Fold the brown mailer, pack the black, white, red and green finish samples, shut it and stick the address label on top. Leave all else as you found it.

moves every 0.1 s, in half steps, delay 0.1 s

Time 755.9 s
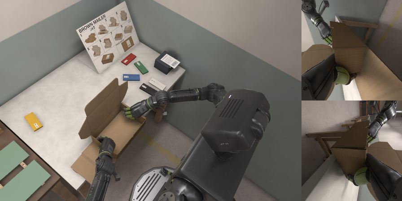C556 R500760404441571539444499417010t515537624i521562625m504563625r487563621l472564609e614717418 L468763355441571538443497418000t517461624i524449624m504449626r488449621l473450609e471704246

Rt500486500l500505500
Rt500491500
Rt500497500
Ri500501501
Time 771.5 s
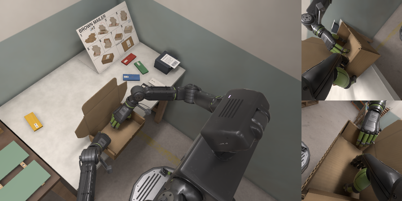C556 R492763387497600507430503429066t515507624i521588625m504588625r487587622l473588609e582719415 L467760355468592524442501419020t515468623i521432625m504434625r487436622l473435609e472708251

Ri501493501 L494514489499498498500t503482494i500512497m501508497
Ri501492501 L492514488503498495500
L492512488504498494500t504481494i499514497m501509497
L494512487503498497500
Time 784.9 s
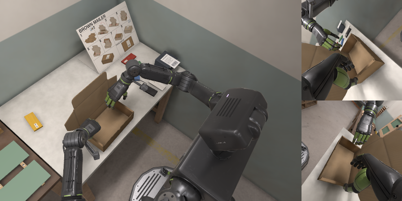C556 R485732402500599510429507430066t515507624i521588625m504588625r487587622l473587610e572704422 L457738360473594520441500420031t515476624i521431625m504431626r487430622l472428609e465698258

R570524574496490499500t500508500i500495500 L525502408
R570526576496490501500t500499500i500499500 L525502406
R570528576494490500500t500498500 L525504406
R569528577494490500500 L523504409
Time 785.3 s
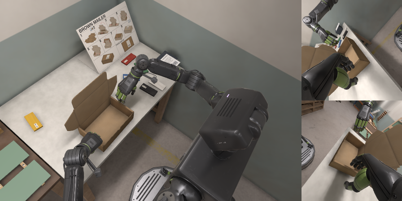C556 R499737416499600506435504424056t515513624i521584625m504585625r487585622l474583611e585705426 L461739341473594520441500419030t515476624i521431625m504431626r487430622l472428609e470695240

R566526575496488499500 L521502409
R568526575496488499500 L523502407
R568526575496490499500 L523504407
R569526577496490499500 L523504413
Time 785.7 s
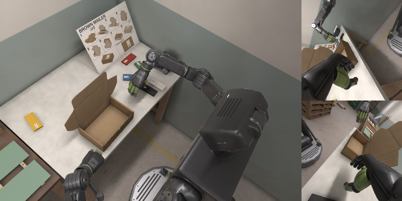C556 R513744433499600502441501419060t515510624i521584625m504585625r487585622l474583611e595704428 L465740321473594520441500419030t515476624i521431625m504431626r487430622l472428609e478684221

R568526575496490499500 L515500447
R564524570496490499500
R539514542 L500500500
R512502513500498500500
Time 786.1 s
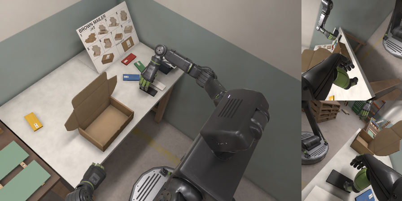C556 R528750449499600498447497415060t515510624i521584625m504585625r487585622l474583611e598702430 L468741309473594520441500420030t515476624i521431625m504431626r487430622l472428609e484673212

hold
R501496497
hold
hold
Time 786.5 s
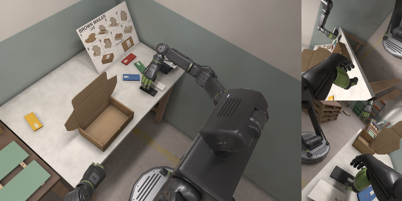C556 R529750451499600497448497414060t515510624i521584625m504585625r487585622l474583611e598701430 L468741309473594520441500419030t515476624i521431625m504431626r487430622l472428609e484673212

hold
R502500499
L501500497
hold
R502498499 L501498497
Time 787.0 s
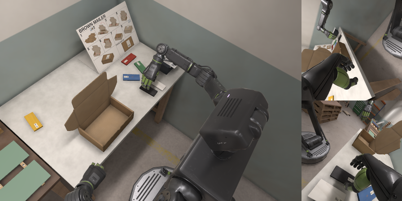C556 R529751451499600498448497414060t515510624i521584625m504585625r487585622l474583611e598701430 L468741309473594520441500419030t515476624i521431625m504431626r487430622l472428609e484673212

hold
hold
R500530500500498500500
R497558499
R499556496
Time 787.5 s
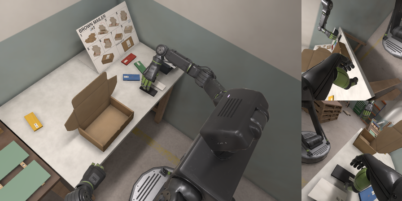C556 R529755451499600497449497414060t515510624i521584625m504585625r487585622l474583611e597702429 L468741309473594520441500419030t515476624i521431625m504431626r487430622l472428609e484673212

R502536499
R502530499
R502526499
R501516497
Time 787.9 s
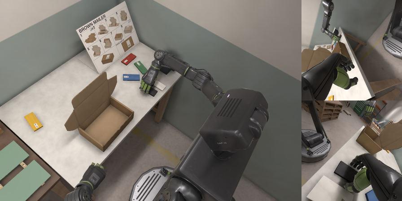C556 R529764451499600497449497414060t515510624i521584625m504585625r487585622l474583611e594705427 L468741309473594520441500419030t515476624i521431625m504431626r487430622l472428609e484673212

hold
R504506499500498500500
hold
hold
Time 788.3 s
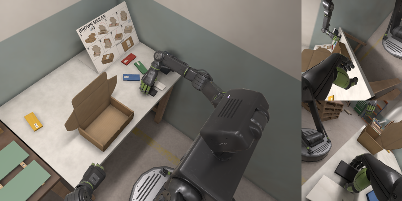C556 R529765451499600499450498414060t515509624i521584625m504585625r487585622l474583611e593706427 L468741309473594520441500419030t515476624i521431625m504431626r487430622l472428609e484673212

R504502499t499506500i500494500m500494500r500494500l499502498
R504500499t499512500i500488500m500488500r500488500l499496498
Rt500508500i500492500m500492500r500493500l499496499
Rt500510499m500499499r500496500l499495499
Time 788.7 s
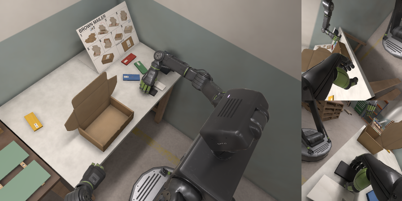C556 R529765452499600499450499414048t515514624i521576625m504576625r487576622l473581609e593706427 L468741309473594520441500419030t515476624i521431625m504431626r487430622l472428609e483673212

Rt501522496i499493499m500498499r500498500l499495500
Rt503533491i499486497m500494498
R501496497t503533491i499483496m500492498r501494499
R501472497t502533491i500480496m500490498l500497500
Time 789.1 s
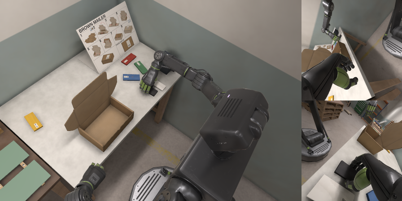C556 R529765452499600498450498414043t516519624i521576625m504577625r487576622l472575609e593706427 L468741309473594520441500419030t515476624i521431625m504431626r487430622l472428609e484673212

R501444497i500480495e519480513
R499416498501502502500t501531491
R496406493t501528492i499483496m500492498
R478420471t500525494i500486498m500493499r500495499
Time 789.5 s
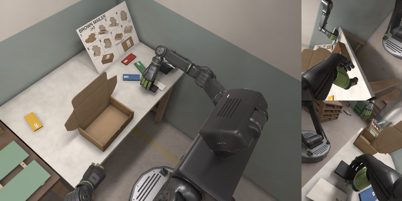C556 R529752451499600498449498414042t516519624i521576625m504576625r488575622l472573609e597702429 L468741309473594520441500419030t515476624i521431625m504431626r487430622l472428609e484673212

R460446446500502500500t500523495m500494499
R443472428t500522495i500487498
R439490421498502501500t499521495r500496499
R438498419t499520496i500488498m500495499
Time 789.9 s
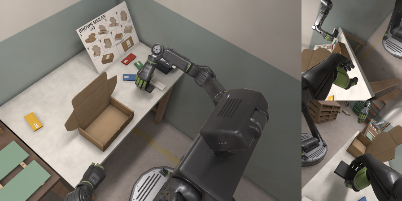C556 R519742439499600498448498415043t516518624i521576626m504576625r487575622l472573609e596701430 L468741309473594520441500419030t515476624i521431625m504431626r487430622l472428609e484673212

R439498421500502500500t499519496
R439498421t499520496e458510486
R437498421t500521496e455510485
R437498421500502500500e450512480
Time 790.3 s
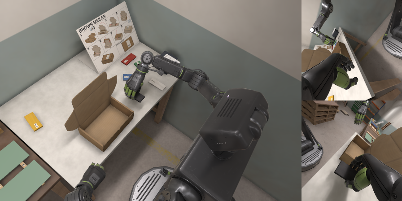C556 R505742421499600498447498415043t515518624i521575626m504576625r487575622l472573609e588705427 L468741309473594520441500419030t515476624i521431625m504431626r487430622l472428609e484673212

R438498419e448512477
R439496421499502503500
R440498423
R439498421500502500500
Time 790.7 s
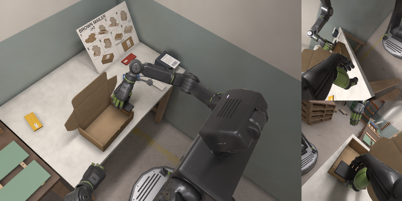C556 R491742404499600498446498416043t515518624i521576626m504576625r487575621l472573609e576707422 L468741309473594520441500419030t515476624i521431625m504431626r487430622l472428609e484673212

R439498421
R441496420
R440498423501502502500
R440498423
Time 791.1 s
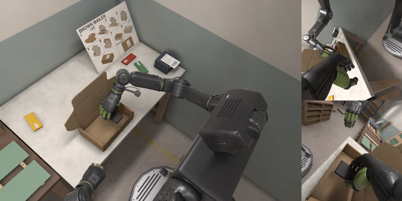C556 R477742386499600498445498416043t515518624i521576626m504576625r487574621l472573609e563708414 L468741309473594520441500419030t515476624i521431625m504431626r487430622l472428609e484673212

R445496427t500520496m501494498r500498500
R469496455
R491496486
hold
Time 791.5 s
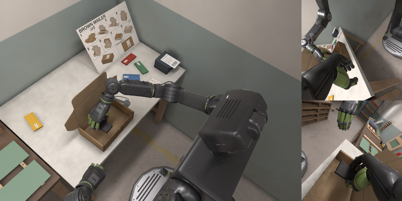C556 R467742374499600499445498417043t514518624i522576626m505576625r487573621l472573609e552707405 L468741308473594520441500419030t515476624i521431625m504431626r487430622l472428609e484673212

hold
hold
hold
hold
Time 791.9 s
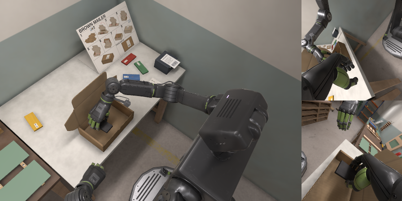C556 R467742374499600498445498417043t514518624i522576626m505576625r487573621l472573609e552707405 L468741309473594520441500420030t515476624i521431625m504431626r487430622l472428609e484673212

R504498501
Rt502521496m500493498
hold
hold
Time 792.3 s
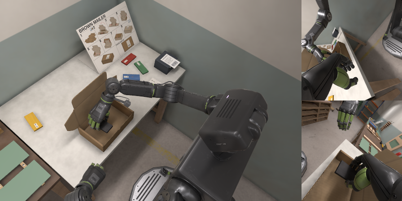C556 R467742374499600498445498417043t514518624i522576626m505576625r487573621l472573609e552707405 L468741309473594520441500419030t515476624i521431625m504431626r487430622l472428609e484673212

R502532499498502501500
R502568499
R504584499500502500500
R503576501
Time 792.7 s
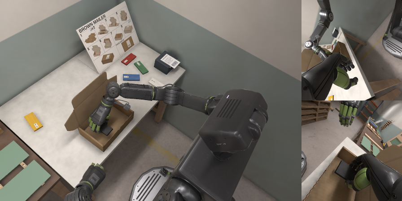C556 R467751374499600497444497417043t514518624i522576626m504576625r487573621l472573609e553710404 L468741309473594520441500419030t515476624i521431625m504431626r487430622l472428609e484673212

R504554501
R504528499
R502514499
R503514501
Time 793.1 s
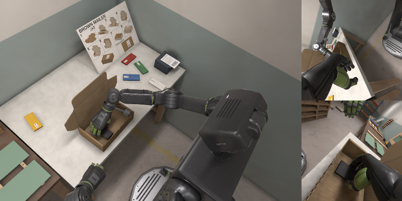C556 R467762374498600498444497417043t515518624i522576626m505576625r487572621l472573609e554714401 L468741309473594520441500419030t515476624i521431625m504431626r487430622l472428609e484673212

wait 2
Ri499488497r500501501
hold
Rt501516497i499491498m500495499
Rt500505500i500497500m500498500r500500501
Rt500499500i500501500m500501500r500501500l500501500
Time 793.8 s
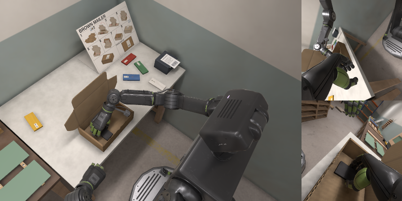C556 R467763374497600498444497417043t515518625i521576625m505576625r487572620l472573609e554714400 L468741309473594520441500419030t515476624i521431625m504431626r487430622l472428609e484673212

Rt500497500i500503500m500503500r500504500l500504500
Rt500496500i500505500m500505500r500506500l500506500
Rt500491499i500509500m500509500r500510501l500511500
R504502501t500493500i500506500m500505500r500512501
